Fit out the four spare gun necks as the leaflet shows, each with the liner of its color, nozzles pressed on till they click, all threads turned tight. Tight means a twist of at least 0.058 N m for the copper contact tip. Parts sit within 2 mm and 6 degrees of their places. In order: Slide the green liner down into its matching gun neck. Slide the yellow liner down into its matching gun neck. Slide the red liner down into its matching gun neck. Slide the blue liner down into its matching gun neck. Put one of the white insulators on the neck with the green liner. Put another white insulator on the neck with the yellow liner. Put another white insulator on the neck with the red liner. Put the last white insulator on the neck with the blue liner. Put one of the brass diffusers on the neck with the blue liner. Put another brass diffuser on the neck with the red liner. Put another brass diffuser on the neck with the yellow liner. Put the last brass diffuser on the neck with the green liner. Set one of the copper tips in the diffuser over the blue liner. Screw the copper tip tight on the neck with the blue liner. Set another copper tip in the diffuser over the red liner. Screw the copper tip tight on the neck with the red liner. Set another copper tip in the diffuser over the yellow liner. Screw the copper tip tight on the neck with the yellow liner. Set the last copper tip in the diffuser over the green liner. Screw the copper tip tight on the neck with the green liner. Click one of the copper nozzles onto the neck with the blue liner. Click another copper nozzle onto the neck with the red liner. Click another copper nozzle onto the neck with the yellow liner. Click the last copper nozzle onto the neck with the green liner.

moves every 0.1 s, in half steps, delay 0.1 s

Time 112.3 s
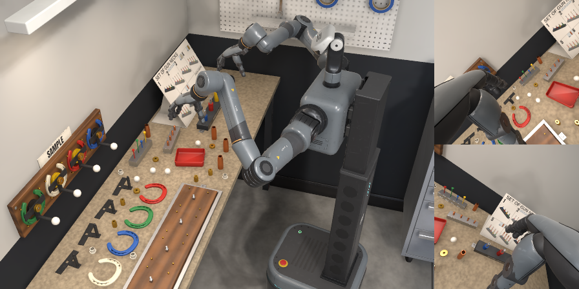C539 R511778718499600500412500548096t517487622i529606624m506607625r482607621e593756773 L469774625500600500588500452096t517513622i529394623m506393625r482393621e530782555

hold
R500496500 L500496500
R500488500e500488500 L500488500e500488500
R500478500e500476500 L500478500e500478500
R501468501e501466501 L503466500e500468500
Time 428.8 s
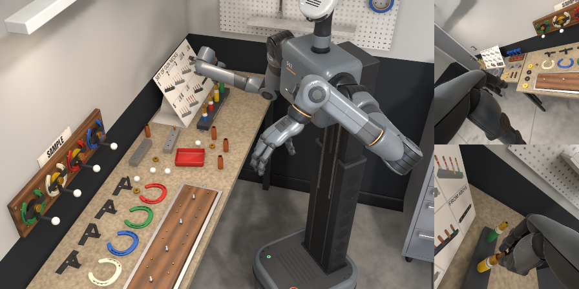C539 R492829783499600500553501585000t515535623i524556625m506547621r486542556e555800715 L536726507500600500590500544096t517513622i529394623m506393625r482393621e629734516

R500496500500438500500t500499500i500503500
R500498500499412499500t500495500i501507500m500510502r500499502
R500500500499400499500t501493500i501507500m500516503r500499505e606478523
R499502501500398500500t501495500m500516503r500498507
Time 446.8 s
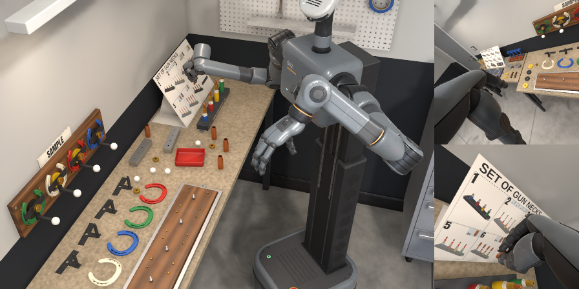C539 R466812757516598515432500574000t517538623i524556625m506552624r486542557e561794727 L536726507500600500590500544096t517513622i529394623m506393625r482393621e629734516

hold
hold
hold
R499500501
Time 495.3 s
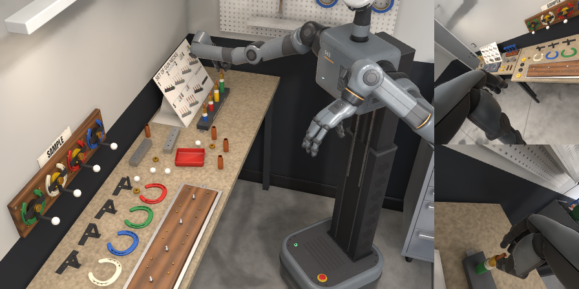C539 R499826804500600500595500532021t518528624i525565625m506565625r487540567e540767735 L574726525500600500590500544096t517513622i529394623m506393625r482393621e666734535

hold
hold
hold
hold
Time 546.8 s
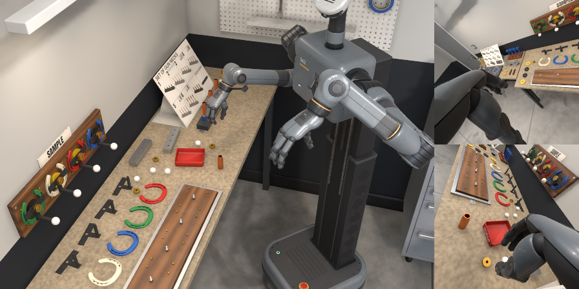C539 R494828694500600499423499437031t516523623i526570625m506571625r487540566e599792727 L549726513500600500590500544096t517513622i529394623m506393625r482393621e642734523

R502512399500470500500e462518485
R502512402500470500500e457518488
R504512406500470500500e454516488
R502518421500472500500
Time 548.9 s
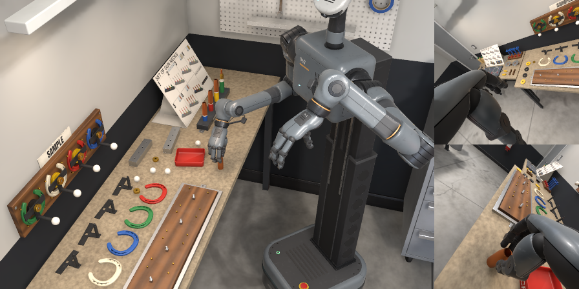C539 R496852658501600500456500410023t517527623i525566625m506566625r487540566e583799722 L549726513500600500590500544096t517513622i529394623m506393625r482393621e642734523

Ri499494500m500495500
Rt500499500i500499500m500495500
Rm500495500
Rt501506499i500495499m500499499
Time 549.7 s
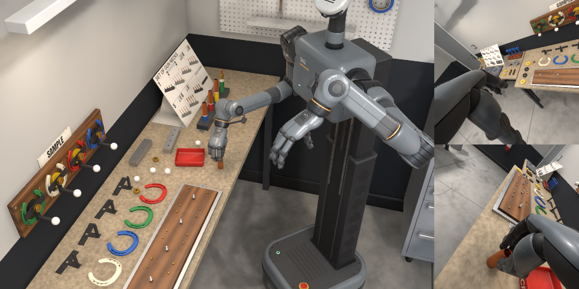C539 R496852658500600500456500410015t516529624i525561625m506560625r487540565e583799722 L549726513500600500590500544096t517513622i529394623m506393625r482393621e642734523

R500498500t502516495i499490497r500500497
R500482503500506500500r500500497
R500462506500512500500t503517495r500500497e517502491
R497448516500518500500i499489496
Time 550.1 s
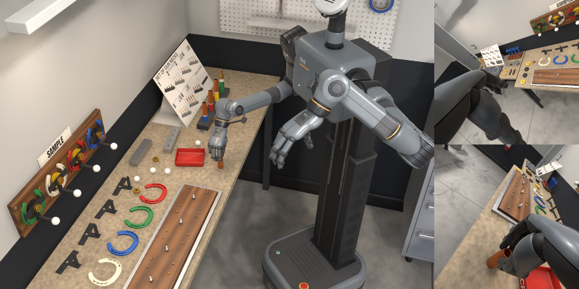C539 R496850659501600500455500411014t516530624i525561625m506560625r487541561e583799722 L549726513500600500590500544096t517513622i529394623m506393625r482393621e642734523

R496442529500524500500t502518494m500492496r500501498
R494440551500526500500t502520494i499488496m500491496r500501498
R489442568500526500500t503521493i499487495
R487448583500526500500r500501499
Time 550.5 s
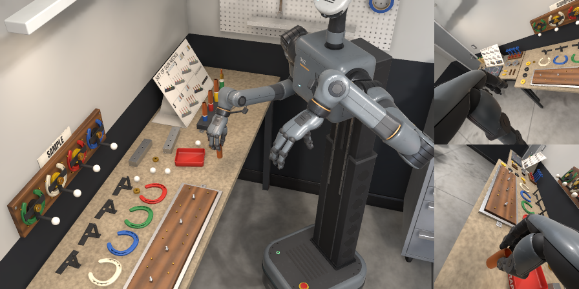C539 R495838665500600499441500419014t516530623i525561625m506560625r487541558e588798722 L549726513500600500590500544096t517513622i529394623m506393625r482393621e642734523

R487456591500526500500
R486462596500526500500e520490510
R485466600501526501500
R485470600501526501500
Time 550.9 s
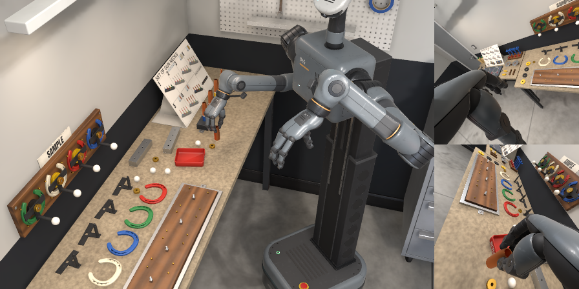C539 R492828685500600499426499433014t516530623i525561625m506560625r487542557e593796725 L549726513500600500590500544096t517513622i529394623m506393625r482393621e642734523

R485474600500526500500
R487476601500526500500
R489476601501526499500
R492476601501526499500
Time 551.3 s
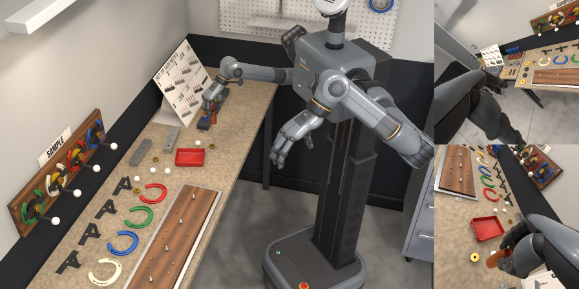C539 R489822707499600498414499449014t516530623i525561625m506560625r487542557e596793728 L549726513500600500590500544096t517513622i529394623m506393625r482393621e642734523

R492474601500526500500
R496474602500528500500
R499472602501528501500e498494509
R502474602501526501500e496494510
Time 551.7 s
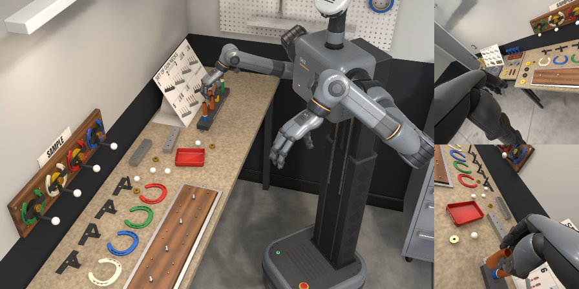C539 R487817729500600498405499468014t516530623i525561625m506560625r487542557e596791732 L549726513500600500590500544096t517513622i529394623m506393625r482393621e642734523

R503474600500526500500e494492516
R508472602501526499500
R511472601501526501500
R515472600501526501500
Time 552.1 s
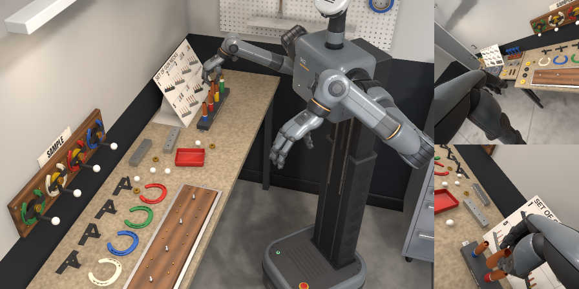C539 R488811752499600498401499487014t516530623i525561625m506560625r487542557e594789735 L549726513500600500590500544096t517513622i529394623m506393625r482393621e642734523

R518472600500526500500
R520470600501526499500
R520470600503526500500
R522474598501526501500
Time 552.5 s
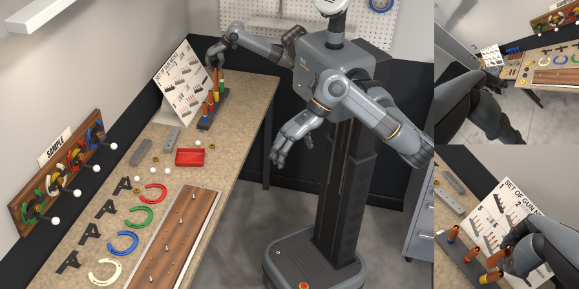C539 R492805774499600498400499507014t516530623i525561625m506560625r487542557e593786740 L549726513500600500590500544096t517513622i529394623m506393625r482393621e642734523

R523478597500526500500
R520486591500528500500
R518498578501528501500
R513514557503526500500
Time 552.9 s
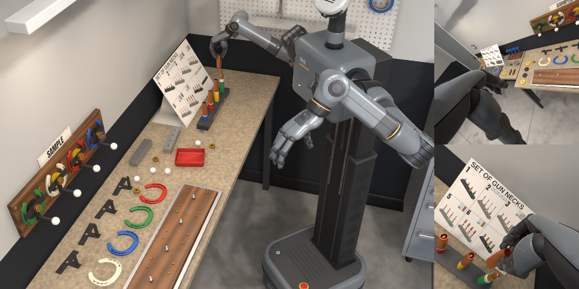C539 R497800795498600498404499527014t516530623i525561625m506560625r487542557e591782744 L549726513500600500590500544096t517513622i529394623m506393625r482393621e642734523

R509526538503524500500
R504534517501516501500
R500532506501508501500
R500518500
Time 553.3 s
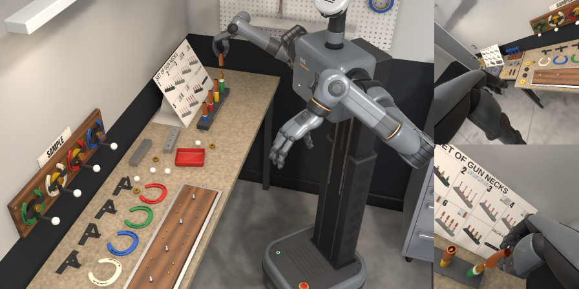C539 R499805805498600499410498543014t516530623i525561625m506560625r487542557e590783744 L549726513500600500590500544096t517513622i529394623m506393625r482393621e642734523

R501506499
hold
hold
R500504497503500500500
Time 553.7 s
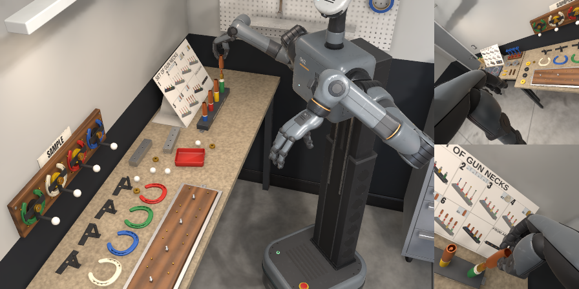C539 R499808805497600499410498544014t516530623i525561625m506560625r487542557e590784743 L549726513500600500590500544096t517513622i529394623m506393625r482393621e642734523

R500508494506500500500
R498514496
R500518497
R500522500
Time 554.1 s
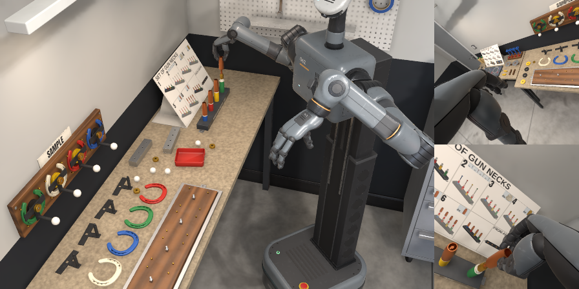C539 R499810804498600502410497544014t516530623i525561625m506560625r487542557e591785741 L549726513500600500590500544096t517513622i529394623m506393625r482393621e642734523

R500522500
R500522500
R500520500
R500516500
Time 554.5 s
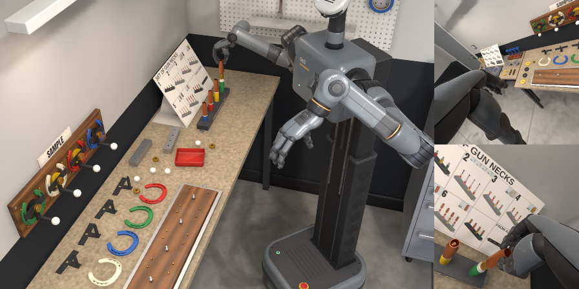C539 R499815804498600502410497544014t516530623i525561625m506560625r487542557e591786740 L549726513500600500590500544096t517513622i529394623m506393625r482393621e642734523

R501512499
R501512499
R500514500
R500518500
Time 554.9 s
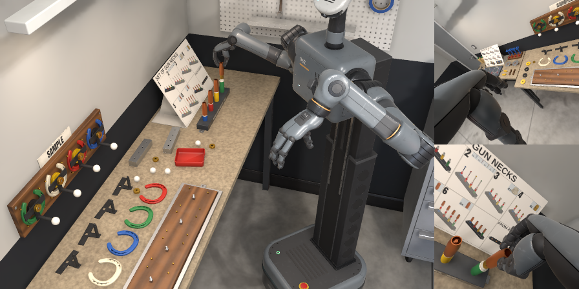C539 R499818804498600502410497544014t516530623i525561625m506560625r487542557e591787739 L549726513500600500590500544096t517513622i529394623m506393625r482393621e642734523

R500520500
R500518500
R500516500
R500514500
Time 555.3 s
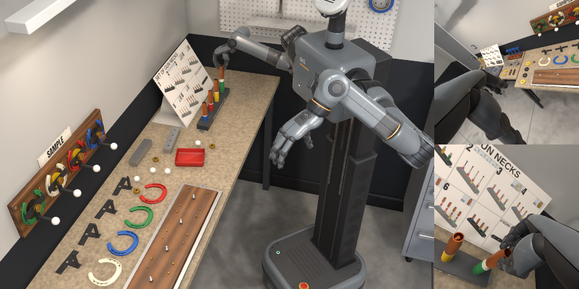C539 R499823804498600502410497544014t516530623i525561625m506560625r487542557e591788738 L549726513500600500590500544096t517513622i529394623m506393625r482393621e642734523

R500510500
R501508499
R501508499
hold
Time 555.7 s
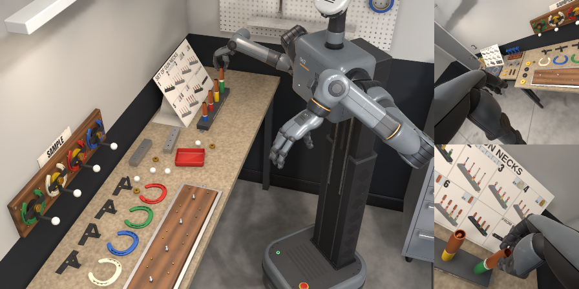C539 R499825804498600502410497544014t516530623i525561625m506560625r487542557e590789737 L549726513500600500590500544096t517513622i529394623m506393625r482393621e642734523

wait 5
R500498500
hold
hold
hold
R500504500t504531487i498481492m500485492
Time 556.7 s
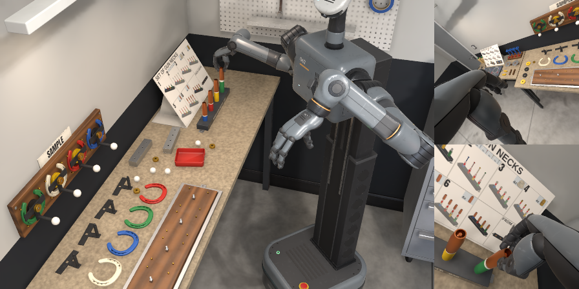C539 R499825804498600502410497544014t516530623i525561625m506560625r487542557e590789737 L549726513500600500590500544096t517513622i529394623m506393625r482393621e642734523

R500508500t506541479i498476489m500480488
R500512500i498476489m500479488
R500516500t507541479
R501520499i498476489
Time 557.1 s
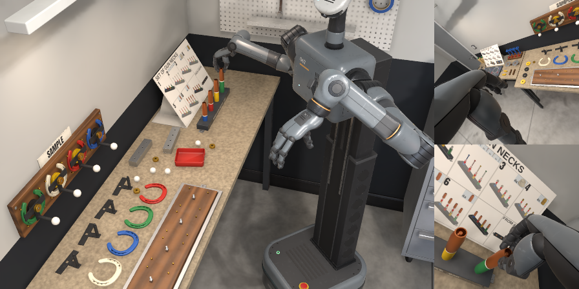C539 R499827804497600502410497544012t515531623i525560625m506560625r487542557e590789737 L549726513500600500590500544096t517513622i529394623m506393625r482393621e642734523

R501528499
R500534500
R500540500
R500544500
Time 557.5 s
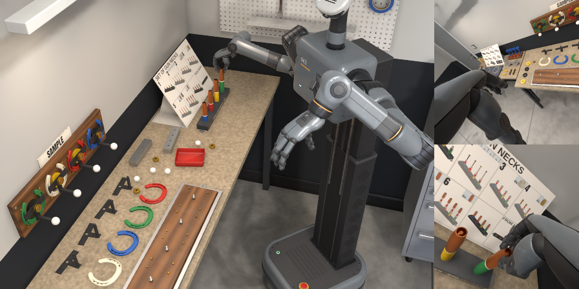C539 R499827804496600504410495544012t515532623i525560625m506560625r487542557e590789736 L550726512500600501590500544096t517513622i529394623m506393625r482393621e642734523

R500546500
hold
hold
R500530500493500496500
R500516500
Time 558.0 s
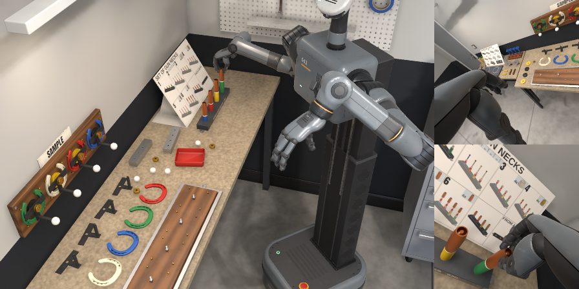C539 R499827804496600505410494544013t515531623i525560625m506560624r487542557e590790736 L550726511500600501590500544096t517513622i529394623m506393625r482393621e642734523

R499506501
R500498500
R500494500t507541478
R500492500
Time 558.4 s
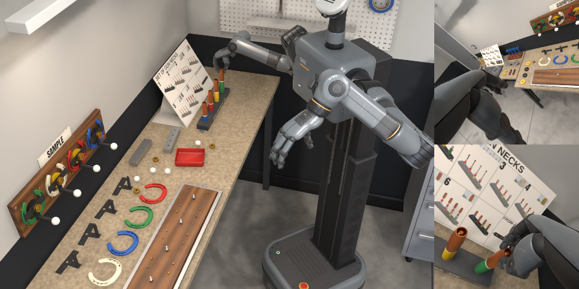C539 R499827804497600502410496544013t515531623i525560625m506561625r487542557e591789737 L549726513500600500590500544096t517513622i529394623m506393625r482393621e642734523

R499490499
hold
hold
R499494499t503523492i499488496m500489495
R499496499t500501500i500500501m500501500
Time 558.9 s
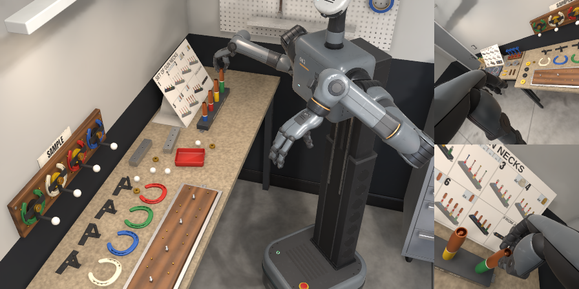C539 R499827804497600501410497544013t515531623i525560625m506560625r487542557e591789737 L549726513500600500590500544096t517513622i529394623m506393625r482393621e642734523

Rt500499500i500501500
R500498500t500499500i500501500m500502500
Rt500499499i500502499m500502500
Rt500499499i500503499m500503499
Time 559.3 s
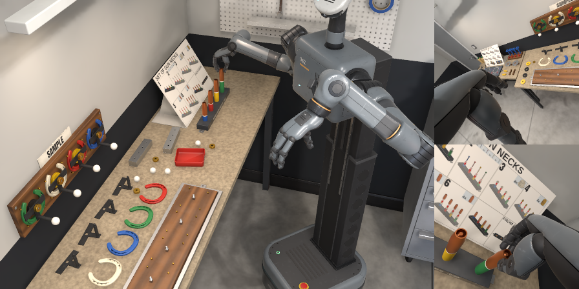C539 R499826804497600502410497544018t515528624i525562625m506562625r487542557e590789737 L549726513500600500590500544096t517513622i529394623m506393625r482393621e642734523

Rt501494500i501508500m500508500r500499504
Rt502494500i501507500m500507500r500499505
Rt502497501m500504500r500499505
Rr500499505
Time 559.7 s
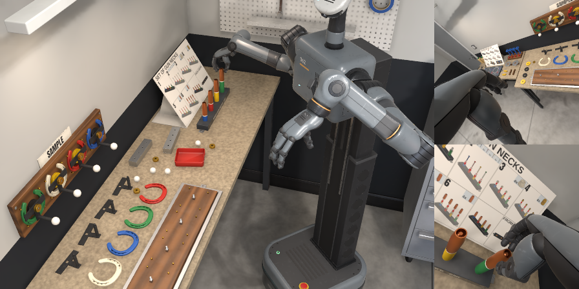C539 R499827804497600501410497544030t516523623i526569625m506570625r487541561e590789737 L549726513500600500590500544096t517513622i529394623m506393625r482393621e642734523

Rr500499505
hold
R500502500
hold
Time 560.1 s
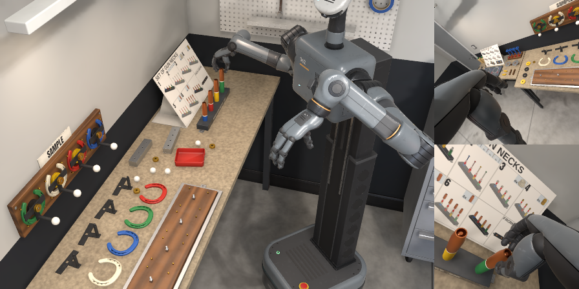C539 R499827804497600501410497544030t517523624i526570625m506570625r487540566e590789737 L549726513500600500590500544096t517513622i529394623m506393625r482393621e642734523

R500502500
hold
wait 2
R500478500
R503456500t500498500i500502500m500502500
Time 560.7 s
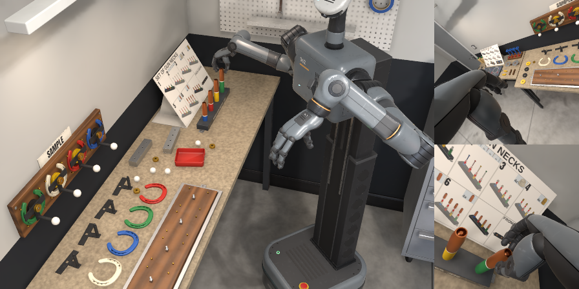C539 R499827804497600501410497544030t517523624i526570625m506570625r487540566e590789737 L549726513500600500590500544096t517513622i529394623m506393625r482393621e642734523

R511446502t500492500i501508500m500508500
R526446504t500487500i501513500m500513500
R548446506t500484500i501516500m500516500
R573448509t500483500i502517500m500517500e545488495
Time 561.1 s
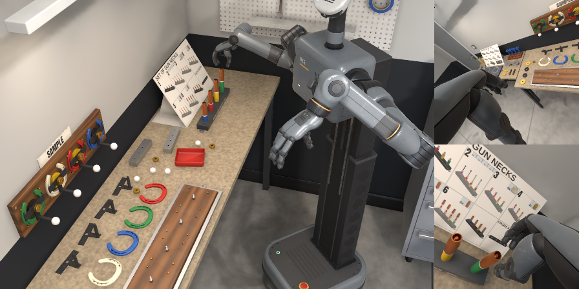C539 R501817804497600502410497544045t517516624i526578625m506578625r487540566e593787739 L549726513500600500590500544096t517513622i529394623m506393625r482393621e642734523

R584450511t500482500i502517500m500517500
R588454513t500483498i501512500m500517500
R591458513t500488497i501508499m500513499
R588460513i501506498
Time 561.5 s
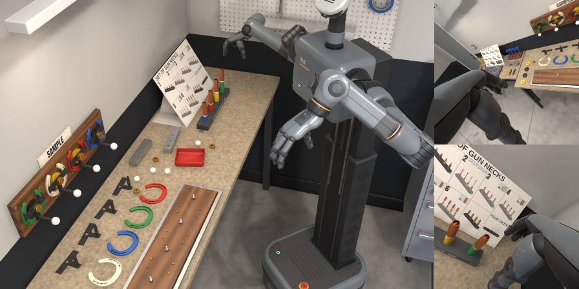C539 R519806807497600502410496544090t517494624i528600625m506600625r487540566e604783737 L549726513500600500590500544096t517513622i529394623m506393625r482393621e642734523

R581462512m500503500
R574466511
R560472508i500501500
R543478506
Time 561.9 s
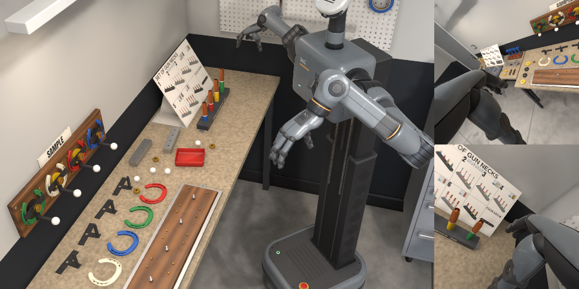C539 R537797809497600502410496544096t516487621i529606623m506608625r487540566e614779734 L549726513500600500590500544096t517513622i529394623m506393625r482393621e642734523

R523488505
hold
hold
R500502500
